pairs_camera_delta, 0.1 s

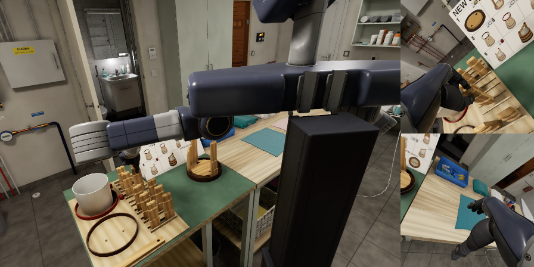R 409 -100 1090, 4 89 45, -38 -40 83, 96, tips 15 -12 123, 21 106 124, 4 106 125, -13 107 122, -28 104 102. L -294 160 1001, 3 89 45, 57 36 -74, 1, tips 15 -34 124, 17 -56 126, 7 -44 64, -10 -41 57, -21 -40 52. Base. Camera 1645, -4 -89 -45

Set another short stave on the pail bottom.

R: position x=+0 y=+0 z=+0 | L: position x=+5 y=-18 z=+18 rotation rx=+0.6 ry=+4.8 rz=+2.7 grip=-1 thumb thumb_x=+1 thumb_y=-9 thumb_z=-2 index index_x=+1 index_y=+9 index_z=-3 middle middle_x=+0 middle_y=-1 middle_z=-1 ring ring_x=+0 ring_y=+0 ring_z=+0 little little_x=+0 little_y=-1 little_z=-1
